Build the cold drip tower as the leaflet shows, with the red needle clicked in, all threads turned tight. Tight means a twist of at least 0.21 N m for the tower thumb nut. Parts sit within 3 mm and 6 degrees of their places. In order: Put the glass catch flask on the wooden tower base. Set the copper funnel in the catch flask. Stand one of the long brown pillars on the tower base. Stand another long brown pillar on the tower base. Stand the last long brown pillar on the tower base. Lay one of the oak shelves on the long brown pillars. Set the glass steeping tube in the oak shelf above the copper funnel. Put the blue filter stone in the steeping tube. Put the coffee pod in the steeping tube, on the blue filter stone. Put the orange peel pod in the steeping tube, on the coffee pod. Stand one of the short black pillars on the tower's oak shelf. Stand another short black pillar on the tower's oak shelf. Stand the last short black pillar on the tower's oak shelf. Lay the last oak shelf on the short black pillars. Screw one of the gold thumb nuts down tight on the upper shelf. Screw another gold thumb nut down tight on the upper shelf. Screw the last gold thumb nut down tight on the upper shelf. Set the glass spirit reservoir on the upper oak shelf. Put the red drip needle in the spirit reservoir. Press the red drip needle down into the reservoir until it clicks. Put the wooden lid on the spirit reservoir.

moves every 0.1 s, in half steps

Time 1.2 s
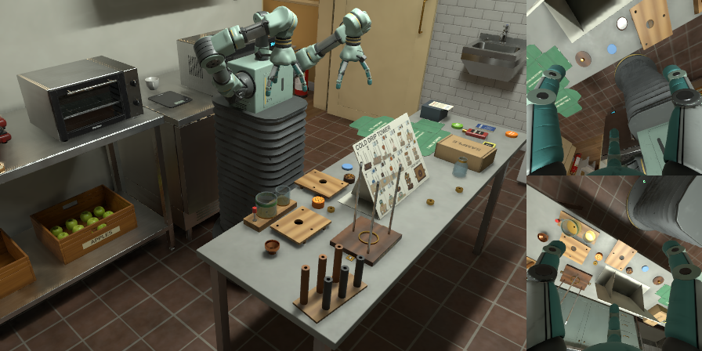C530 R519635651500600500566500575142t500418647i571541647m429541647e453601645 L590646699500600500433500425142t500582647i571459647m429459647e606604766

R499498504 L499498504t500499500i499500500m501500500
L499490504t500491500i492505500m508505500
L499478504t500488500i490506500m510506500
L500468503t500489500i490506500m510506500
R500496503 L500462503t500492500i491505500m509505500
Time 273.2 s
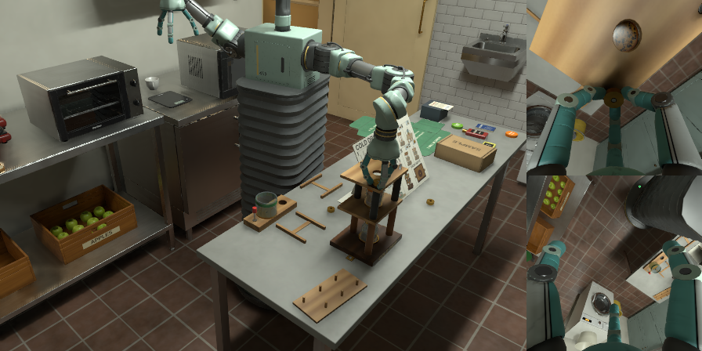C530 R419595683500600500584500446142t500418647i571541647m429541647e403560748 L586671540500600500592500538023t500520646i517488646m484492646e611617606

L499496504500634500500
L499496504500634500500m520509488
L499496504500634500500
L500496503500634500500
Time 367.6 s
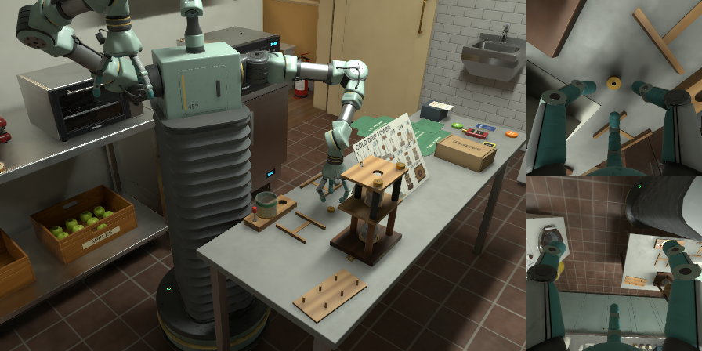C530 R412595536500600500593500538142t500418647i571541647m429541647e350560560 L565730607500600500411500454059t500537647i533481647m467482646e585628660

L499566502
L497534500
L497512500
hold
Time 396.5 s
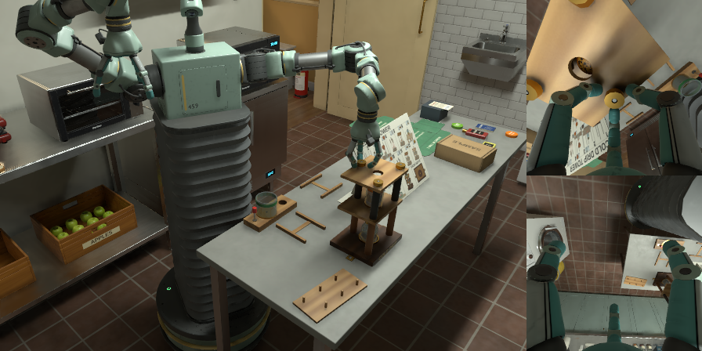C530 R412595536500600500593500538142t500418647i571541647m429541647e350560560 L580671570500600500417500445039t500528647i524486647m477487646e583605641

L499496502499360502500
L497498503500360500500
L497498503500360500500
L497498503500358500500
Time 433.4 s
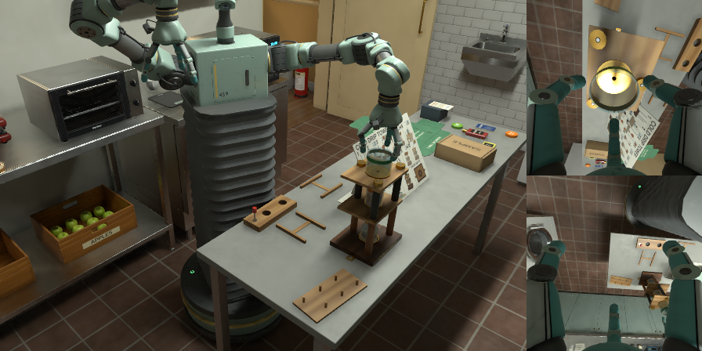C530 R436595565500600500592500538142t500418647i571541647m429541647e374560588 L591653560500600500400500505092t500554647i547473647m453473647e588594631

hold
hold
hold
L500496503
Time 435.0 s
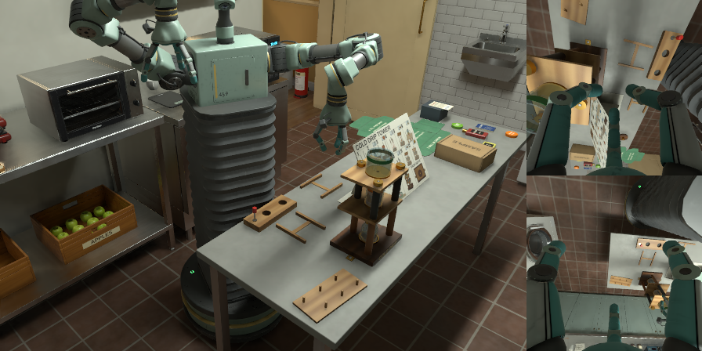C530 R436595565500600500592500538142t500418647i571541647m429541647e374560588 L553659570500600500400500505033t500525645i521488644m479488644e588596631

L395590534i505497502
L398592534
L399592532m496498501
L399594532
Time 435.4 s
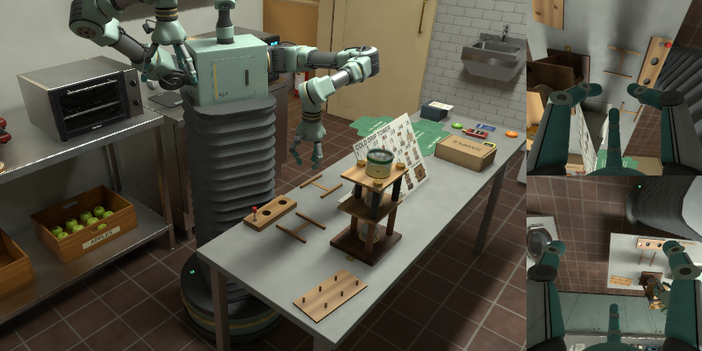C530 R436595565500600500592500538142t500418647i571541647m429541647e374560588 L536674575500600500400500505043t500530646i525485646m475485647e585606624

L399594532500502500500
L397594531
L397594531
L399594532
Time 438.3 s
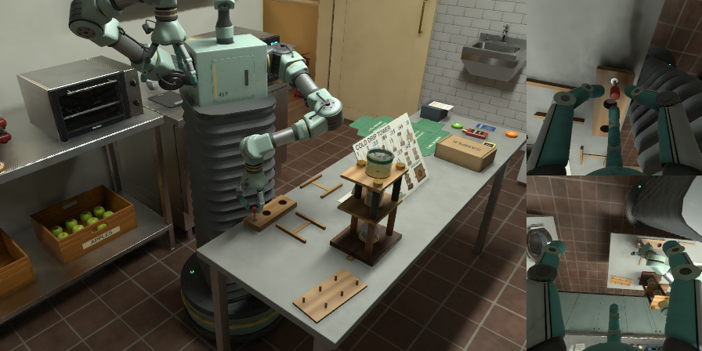C530 R436595565500600500592500538142t500418647i571541647m429541647e374560588 L492724586500600501400500505032t500525646i521488646m480488646e556643605

L500514503t500496500i496502500m504503500e498520506
L500508503t500496500i496503500m504502500
Lt500496500i496503500m504502500
Lt500496500i496503500m504502500
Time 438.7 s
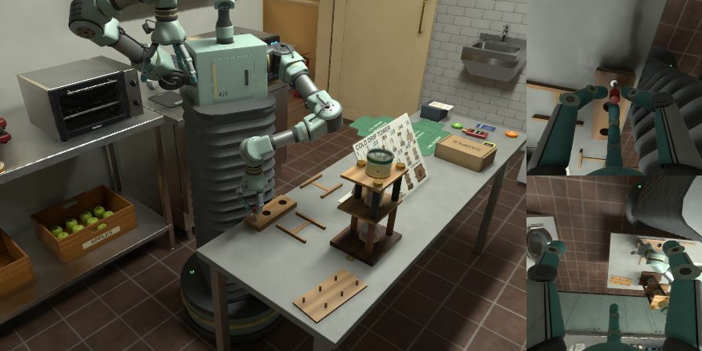C530 R436595565500600500593500538142t500418647i571541647m429541647e374560588 L492726586500600500400500505022t500519646i516491647m484491646e556645606

Lt500496500i496502500m504503500
Lt500496500i496502500m504503500
Lt500496500i496502500m504503500
Lt500496500i496503500m504502500
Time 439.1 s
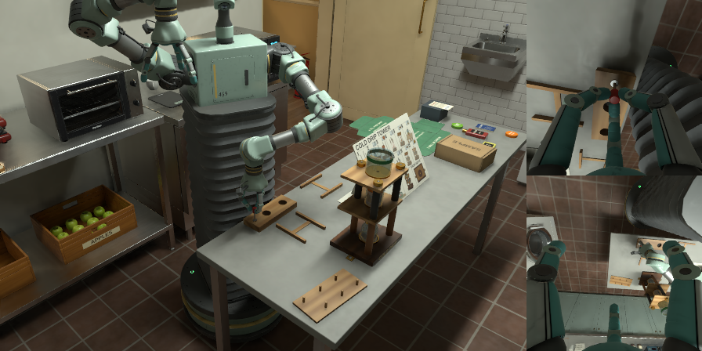C530 R436595565500600500592500538142t500418647i571541647m429541647e374560588 L492726586500600499400500505013t500515647i513493647m488493647e556645606

Lt500496498i494504497m506503497
Lt500487493i482510488m518510488
L500496503t500478486i472516477m528516477
L500480503t500476485i470517475m530517475
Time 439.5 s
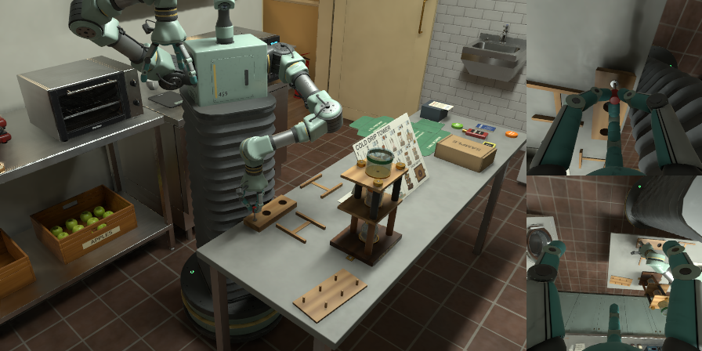C530 R436595565500600500592500538142t500418647i571541647m429541647e374560588 L492726586500600500400500505009t500514646i511494646m490494646e556645606

L500460503m529517476
L502444501
L502442504
L502456504
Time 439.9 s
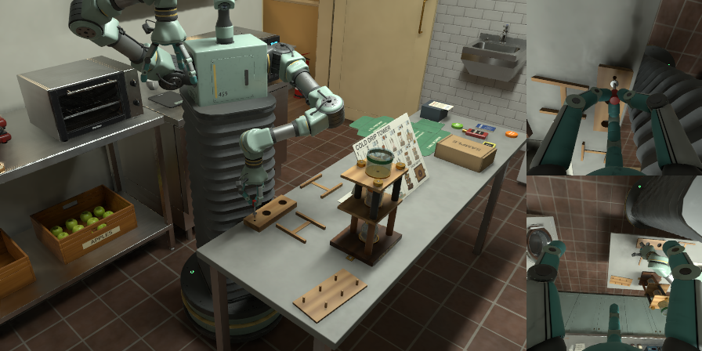C530 R436595565500600500592500538142t500418647i571541647m429541647e374560588 L492718586500600499400500505009t500513645i511494646m490494646e557640605

hold
hold
hold
hold
L517482499500488500500
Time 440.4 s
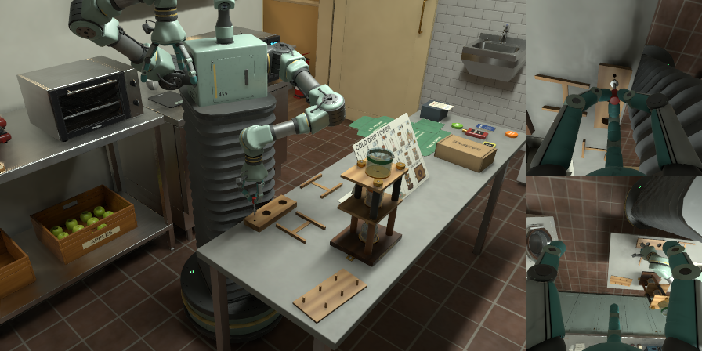C530 R436595565500600500592500538142t500418647i571541647m429541647e374560588 L492716586500600499400500505009t500513645i511494646m490494646e557638605

L535462493500476500500
L560438485500460500500
L577422481500448500500
L589410479500440500500
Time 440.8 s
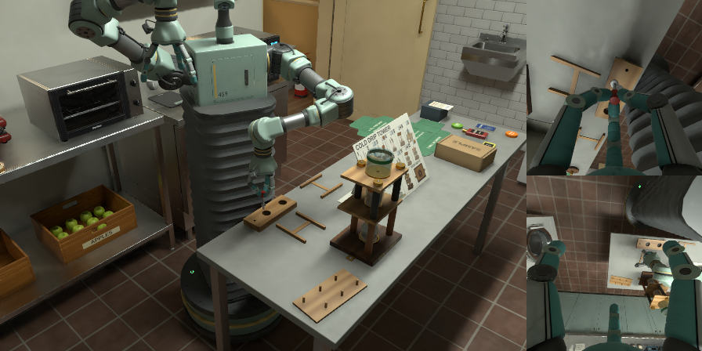C530 R436595565500600500592500538142t500418647i571541647m429541647e374560588 L502706583500600500402500482009t500513645i511494646m490494646e564633608

L593404477500436500500
L595402475500434500500
L595402475500434500500
L595402475500434500500
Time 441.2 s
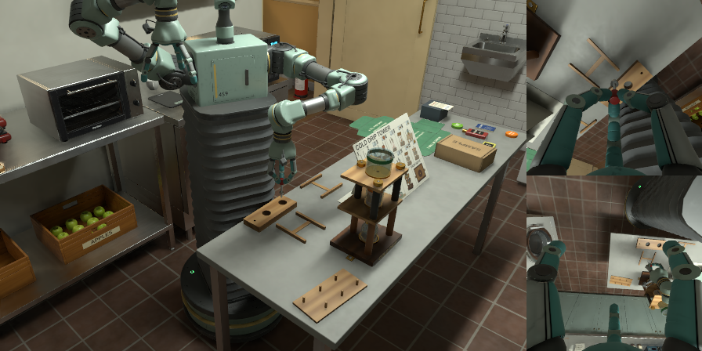C530 R436595565500600500592500538142t500418647i571541647m429541647e374560588 L518690579500600500416500446009t500513645i511494646m490494646e576624615

L596402477500434500500m528518476
L596400477500434500500
L596400477501434498500
L595402478501434498500
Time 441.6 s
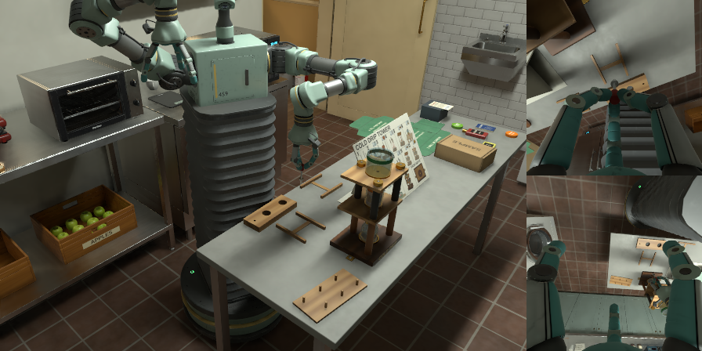C530 R436595565500600500592500538142t500418647i571541647m429541647e374560588 L534674575500600500442500418009t500514645i511494646m490494646e584614622

L595402475500434500500
L595402475498434499500
L595402475498434499500e513454524
L593402477501434498500
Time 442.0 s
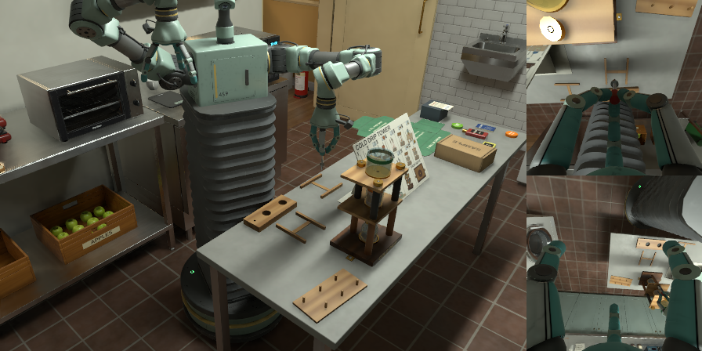C530 R436595565500600500592500538142t500418647i571541647m429541647e374560588 L550658570501600500477500403009t500514645i511494646m490494646e588605628

L593402477500434500500
L596402477500434500500
L596404477498434499500
L602412476500434497500
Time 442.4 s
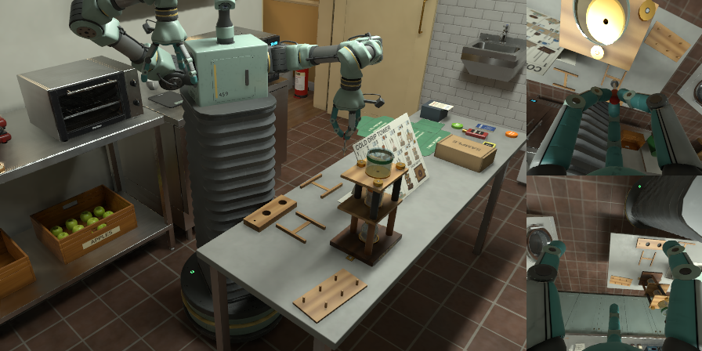C530 R436595565500600500592500538142t500418647i571541647m429541647e374560588 L566642566500600500516500401009t500514645i511494646m490494646e589597631

L607426473500432497500
L617454471501432498500
L618488469500436500500
L595538478498452499500
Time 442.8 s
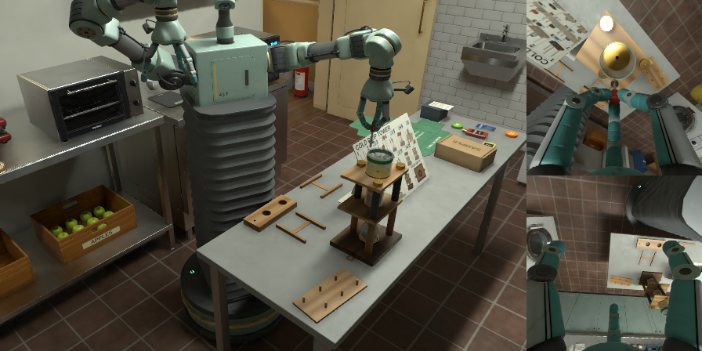C530 R436595565500600500592500538142t500418647i571541647m429541647e374560588 L585635561500600501552501414009t500514645i511494646m490494646e586591630

L561578487498468499500
L532592496
L513580500
L502550504
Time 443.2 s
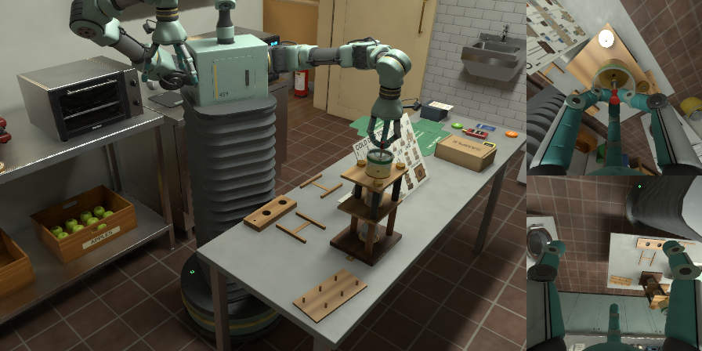C530 R436595565500600500592500538142t500418647i571541647m429541647e374560588 L591650559500600501560501420009t500514645i511494646m490494646e588599629

hold
L497506503
hold
hold
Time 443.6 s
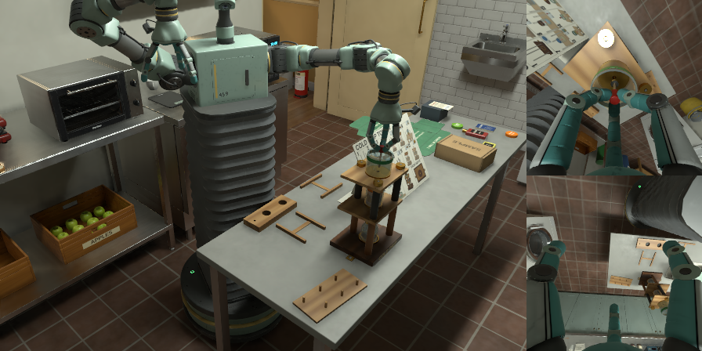C530 R436595565500600500592500538142t500418647i571541647m429541647e374560588 L591652559501600501560500420009t500514645i511494646m490494646e589601629

hold
Lt500477485m527519476
hold
hold
hold
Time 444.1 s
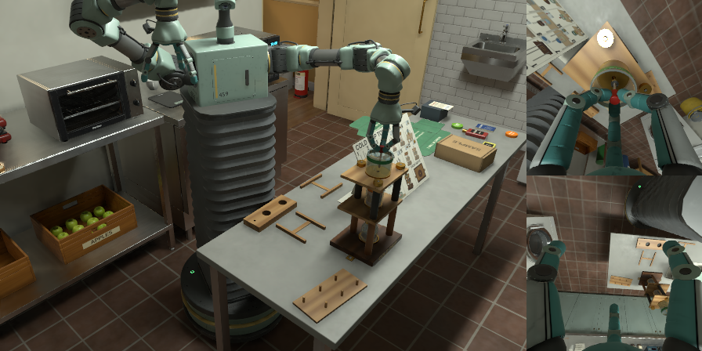C530 R436595565500600500592500538142t500418647i571541647m429541647e374560588 L591652559500600501560500420009t500513645i510494646m490494646e589601629

hold
L498496506
hold
hold
L497498503
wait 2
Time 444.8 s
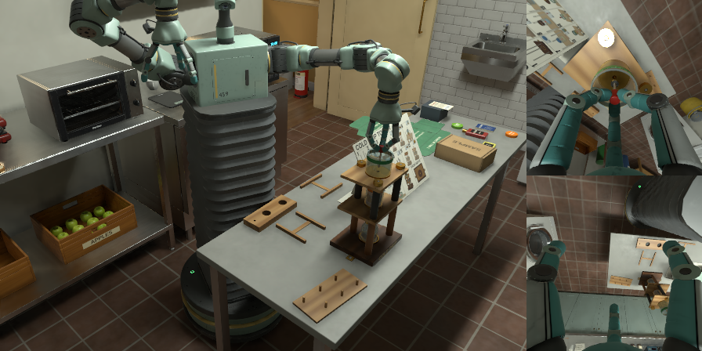C530 R436595565500600500592500538142t500418647i571541647m429541647e374560588 L591652559500600501560500420009t500513645i510494646m490494646e589601630

L499508504
L498516506
L498522506
L498520506
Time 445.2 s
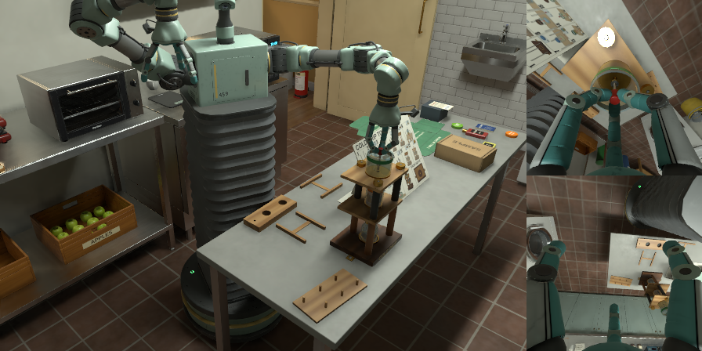C530 R436595565500600500592500538142t500418647i571541647m429541647e374560588 L591654560500600501560500420009t500513645i510494646m490494646e589603630

L499516504
L499512504
L497508503
L497504503
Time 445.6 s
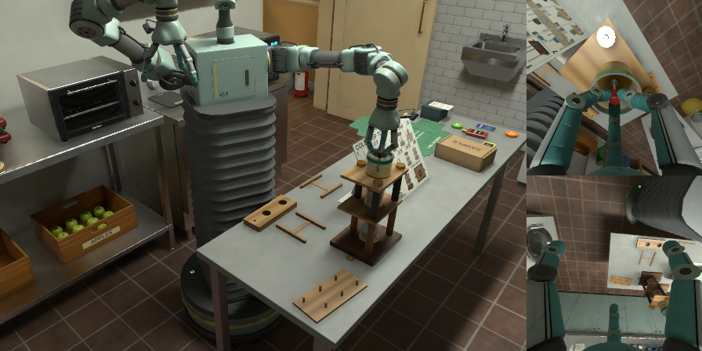C530 R436595565500600500592500538142t500418647i571541647m429541647e374560588 L590657560500600501560500420009t500514645i510494646m490494646e590605630

L497506503
L499506502
L502508501
L502510501
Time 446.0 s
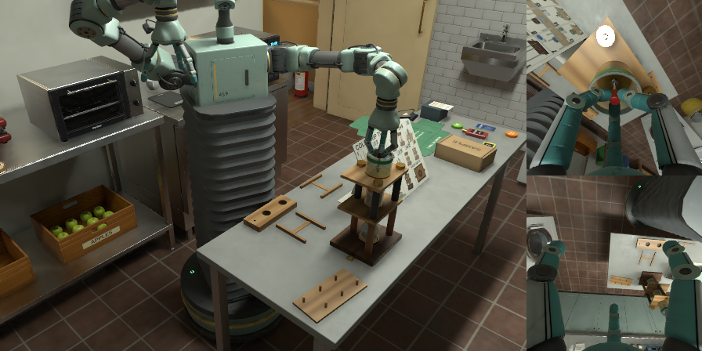C530 R436595565500600500592500538142t500418647i571541647m429541647e374560588 L590657560501600500560500420009t500514645i510494645m490495645e590605630

hold
L502508504i472517477
hold
L500508506
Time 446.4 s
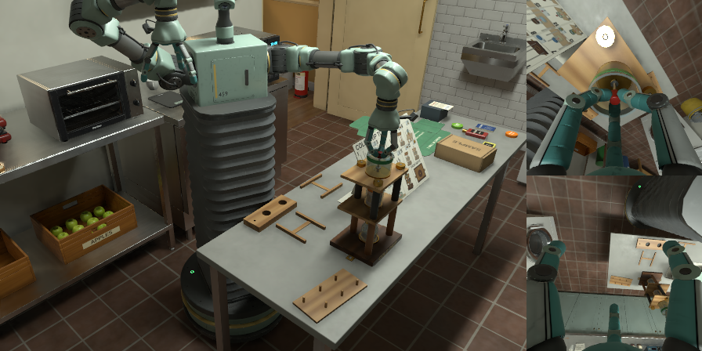C530 R436595565500600500592500538142t500418647i571541647m429541647e374560588 L590657560501600500560500420009t500514645i510494645m490495645e590605630

hold
hold
L500508503500500500500
hold
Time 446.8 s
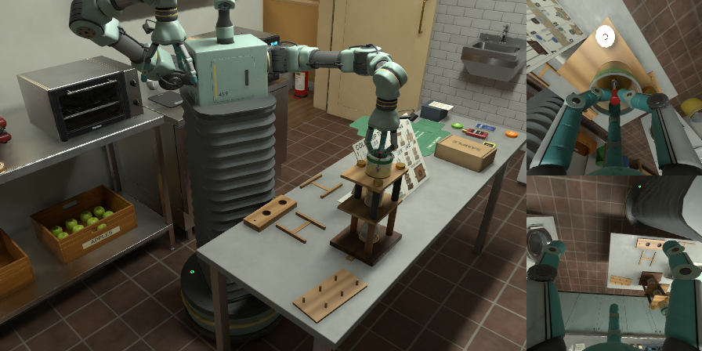C530 R436595565500600500592500538142t500418647i571541647m429541647e374560588 L590657560501600500560500420009t500514645i510494645m490495645e590605630

hold
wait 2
L500508506
L499508504
hold
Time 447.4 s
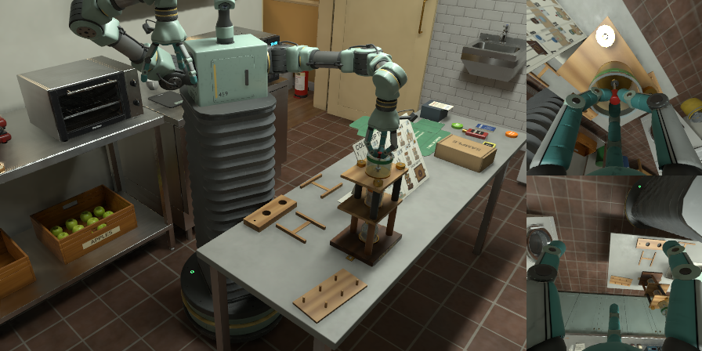C530 R436595565500600500592500538142t500418647i571541647m429541647e374560588 L590658560501600500560500420009t500514645i510494645m490495645e590605630

L499506502
L500504503
L500504503
L502504504
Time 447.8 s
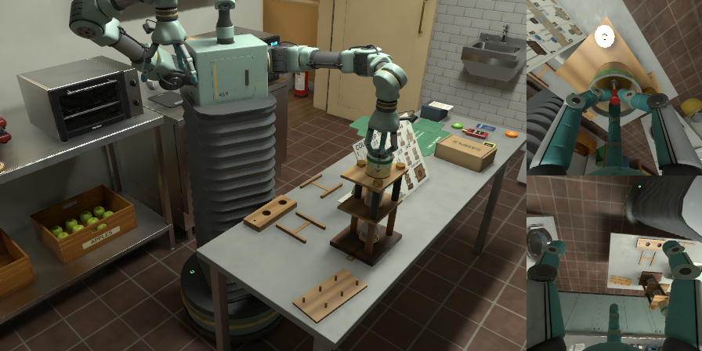C530 R436595565500600500592500538142t500418647i571541647m429541647e374560588 L590658560501600500560500420009t500514645i510494645m490495645e590606630

L502504504
L502504504
L500504506
L499504507
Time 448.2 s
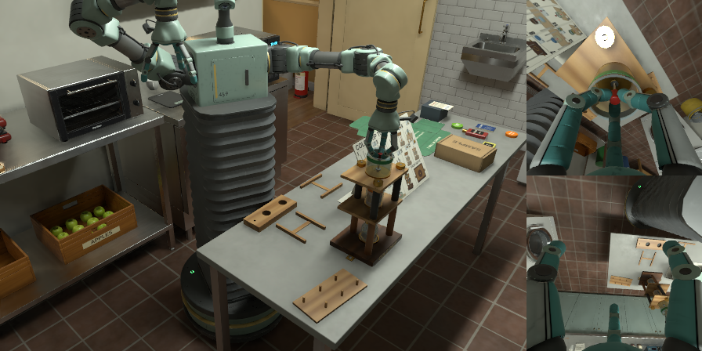C530 R436595565500600500592500538142t500418647i571541647m429541647e374560588 L591658560501600500560500420009t500514645i510494645m490495645e590606630

L498504506
hold
hold
L500504503
hold
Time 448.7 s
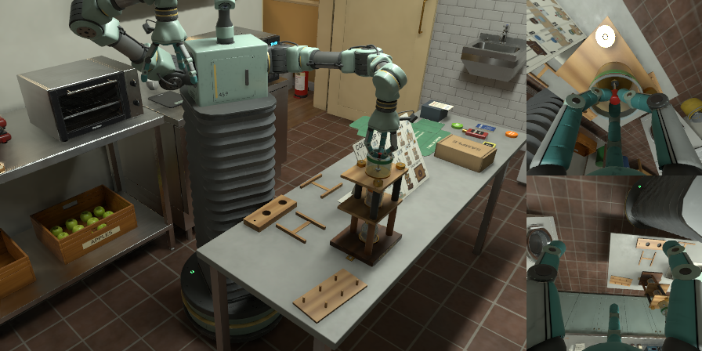C530 R436595565500600500592500538142t500418647i571541647m429541647e374560588 L590658560501600500560500420009t500514645i510494645m490495645e590606631

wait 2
L499502504t500488493i485510490m515510490
L500500503t500499500i499500500m501500500
L500490503t500501500i501499500m499499500
L500480503t500502500i502499500m498499500
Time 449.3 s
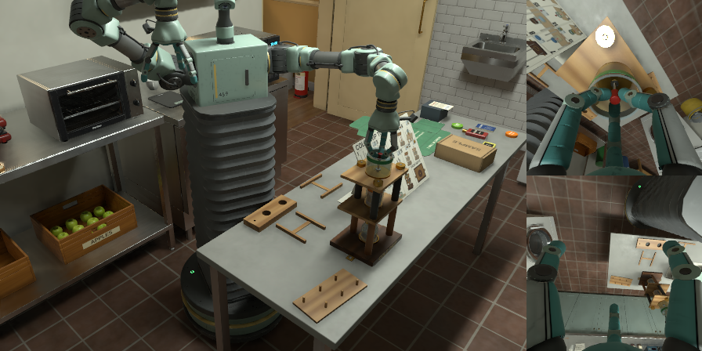C530 R436595565500600500592500538142t500418647i571541647m429541647e374560588 L591658560501600500560500420013t500516646i512493646m488493646e590606630

L500470503t500502499i501499499
L500466503m499500499
L500472503
Lt500500501i503498501m497498501
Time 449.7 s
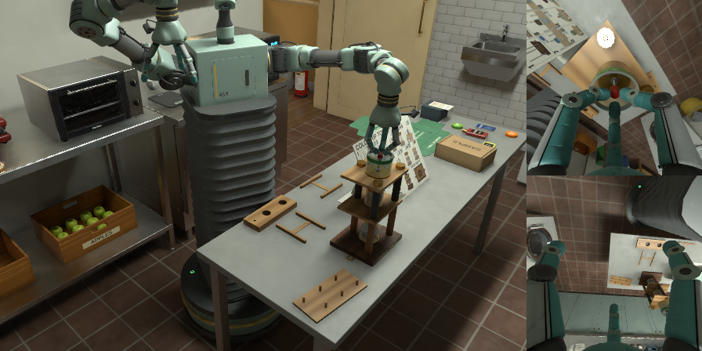C530 R436595565500600500592500538142t500418647i571541647m429541647e374560588 L591654560501600500560500420015t500518645i513492645m487493645e589603630

L499492502499500502500t500501501
Lt500501501i503498501m497498501
Lt500501501
Lm499499500
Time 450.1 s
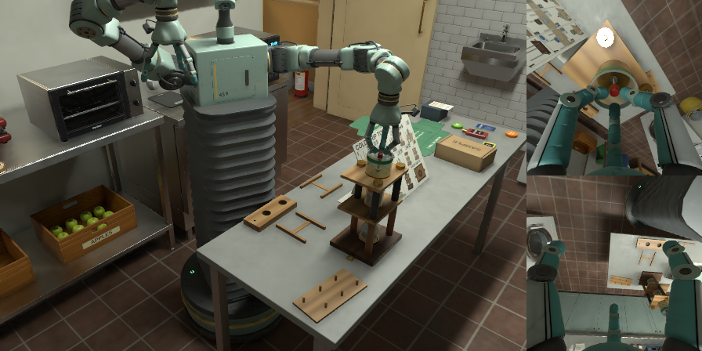C530 R436595565500600500592500538142t500418647i571541647m429541647e374560588 L591653559500600500560500420021t500519646i516491646m484491646e589603630

Lt500501500
hold
Lt500495500i496502500m504502500
Lt500496500
Lt500496500i496502500m504502500
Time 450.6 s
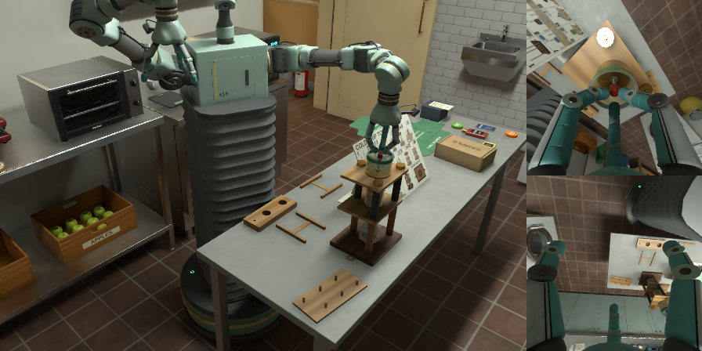C530 R436595565500600500592500538142t500418647i571541647m429541647e374560588 L591653559500600500560500420015t500515646i513492646m486492647e589603630

Lt500495500i496503500m504502500
Li496503500m504502500
Lt500495500i496503500m504502500
Lt500495500i496502500m505503500
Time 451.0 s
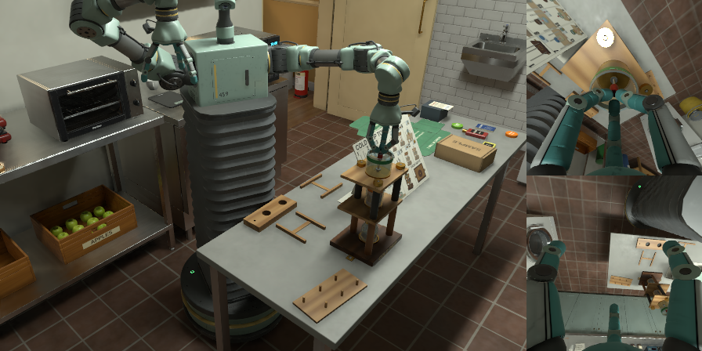C530 R436595565500600500592500538142t500418647i571541647m429541647e374560588 L591653559500600500560500420005t500510646i509495647m491495647e589603630

Lt500495500i496502500m505503500
Lt500495500i496502500m505503500
Lt500496498i494503497m506503497
L499500504t500495498i494504497m506504497
L499504504m506504496
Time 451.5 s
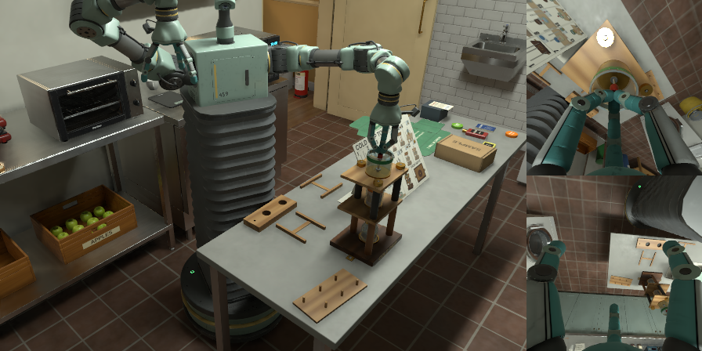C530 R436595565500600500592500538142t500418647i571541647m429541647e374560588 L591653559500600500560500420000t500507647i507496647m494496647e589603630

L500510503t500495498
L500514503
L500514503
L499518504i494503497
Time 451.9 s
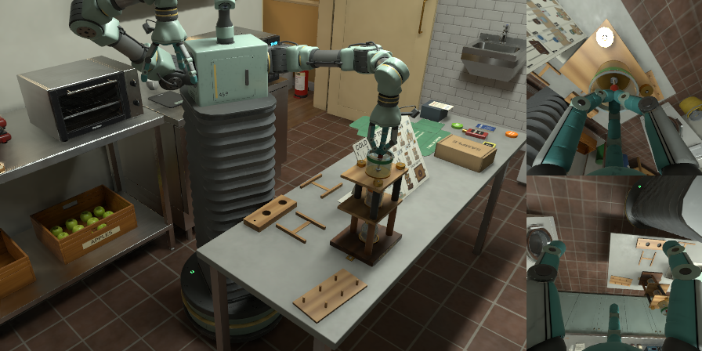C530 R436595565500600500592500538142t500418647i571541647m429541647e374560588 L591654559500600499560500420000t500507647i507496647m493496647e590603630

L500520503t500493496i491505495m509505495
L503520503
L503520503
hold
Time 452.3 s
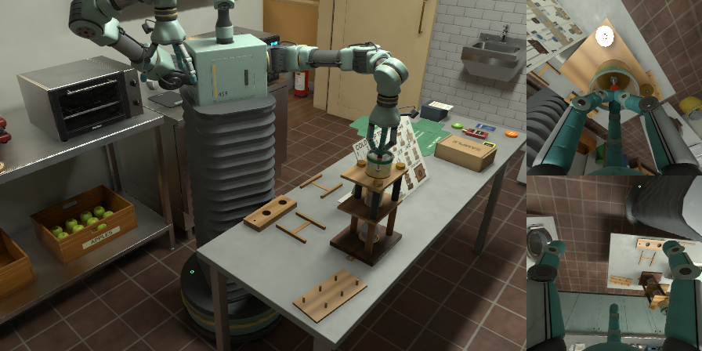C530 R436595565500600500592500538142t500418647i571541647m429541647e374560588 L590655559500600499560499420000t500507647i506497647m493497647e590604630

hold
hold
L505522507
L506524508
L508526509
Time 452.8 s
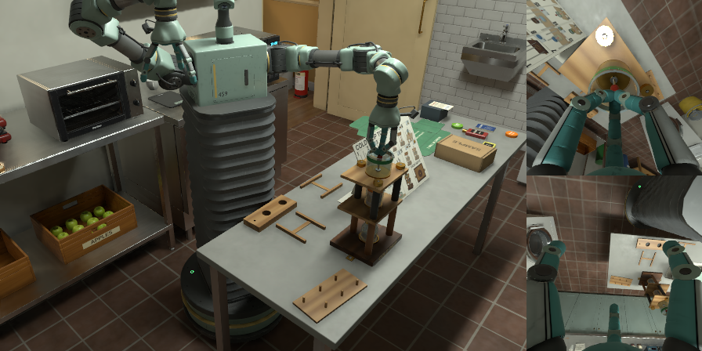C530 R436595565500600500592500538142t500418647i571541647m429541647e375560588 L590655559500600499560499420000t500507647i506497647m493497647e590604630

L508528509
L508528509
L506530508
hold
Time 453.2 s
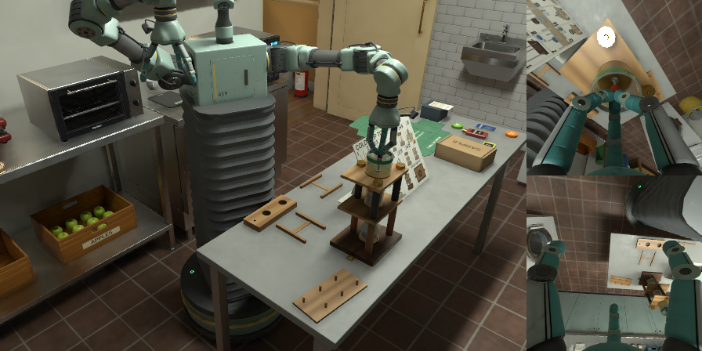C530 R436595565500600500592500538142t500418647i571541647m429541647e375560588 L591656560500600499560499420000t500507647i507497647m493497647e590605631

hold
hold
L505506507t500493497i492504496
L505492507t500500499i499500498m502501498
L506474508t500514500i511493500m489493500
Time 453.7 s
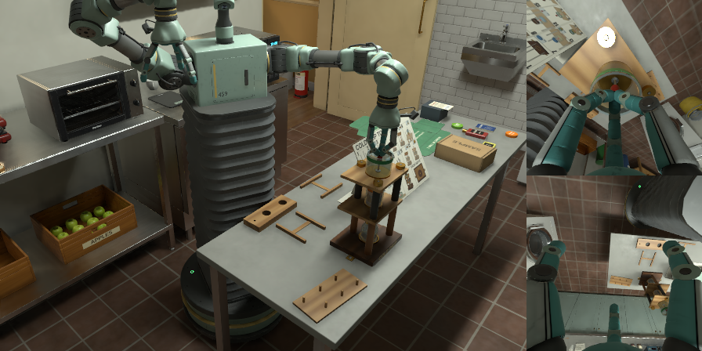C530 R436595565500600500592500538142t500418647i571541647m429541647e374560588 L591656560500600499560500420000t500508647i507496647m493497647e590604631

L509456518t500523500i520488500m481488500
L512452550t500521500i519489501m481489500
L515462587e545494570
L524480617e560506596
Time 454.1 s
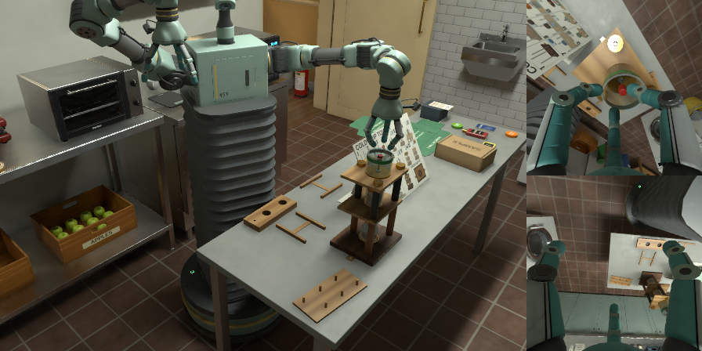C530 R436595564500600500592500538142t500418647i571541647m429541647e374560588 L593650566500600500560500420043t500530647i525485647m475486646e594601637

L530494631
L534504636m499499500
L534510636
L531514637
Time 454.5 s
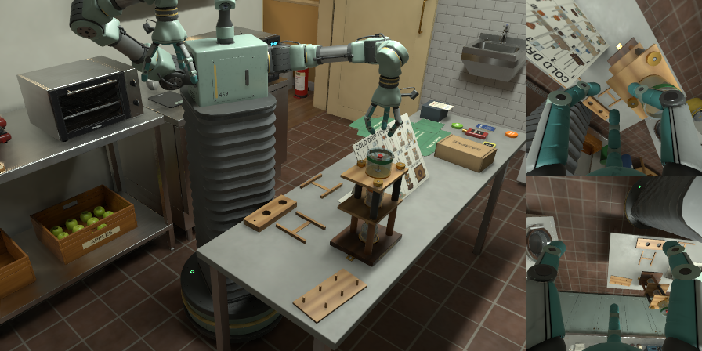C530 R436595565500600500592500538142t500418647i571541647m429541647e374560588 L598650588500600499560499420047t500532647i527484647m473484646e604603658

L531518637
L529520638
L531522637
L531524637
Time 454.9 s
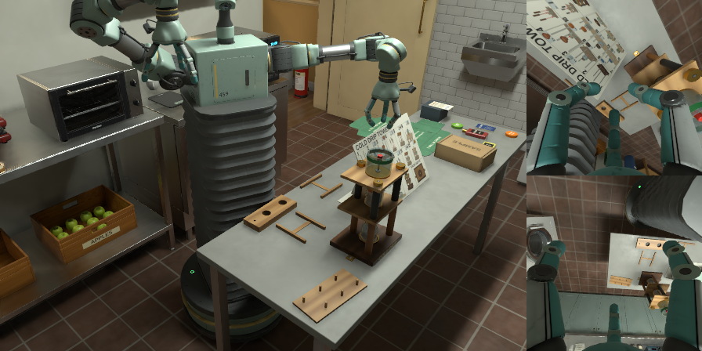C530 R436595565500600500592500538142t500418647i571541647m429541647e374560588 L604653611500600499560499420047t500532647i527484647m473484646e609608681

L531526637
L529526635
L529526635
L529524635
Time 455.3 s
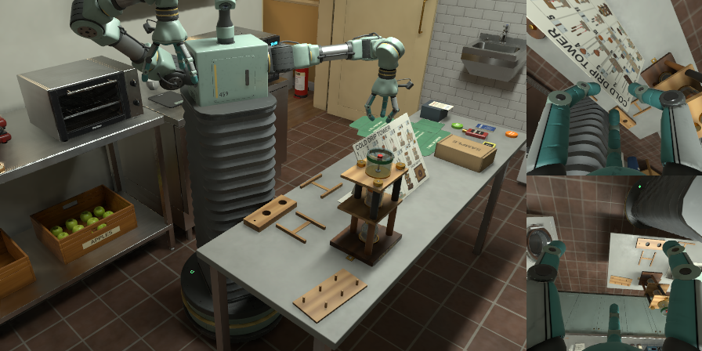C530 R437595565500600500592500538142t500418647i571541647m429541647e374560588 L609658634500600499560500420047t500532647i527484647m473484646e608614703

L529524635
L529524635
L529524635
L529524635
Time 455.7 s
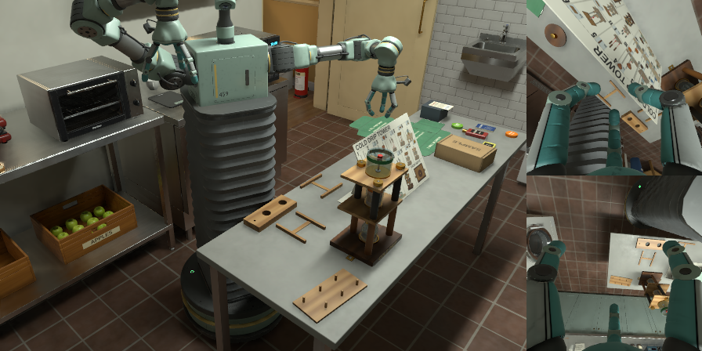C530 R437595565500600500592500538142t500418647i571541647m429541647e375560588 L614663656500600499560500420047t500532647i527484647m473484646e601620724

L529524635e441530603
L531524637e439528593
L531526634
L529532632
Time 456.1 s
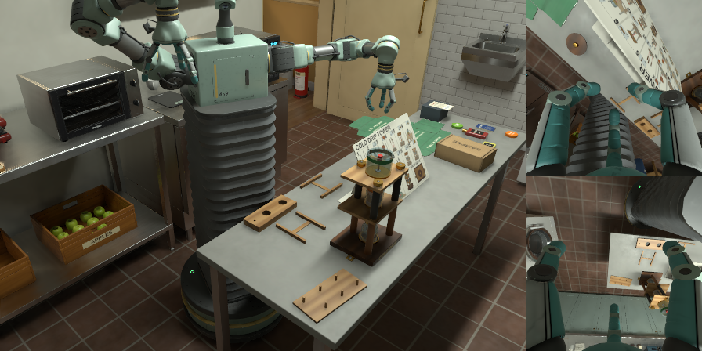C530 R437595565500600500592500538142t500418647i571541647m429541647e375560588 L620667679500600499560500420047t500532647i527484647m473484646e590625741

L527542628
L525564616e441524560
L521586599501500498500e448538545
L518604584e452552535
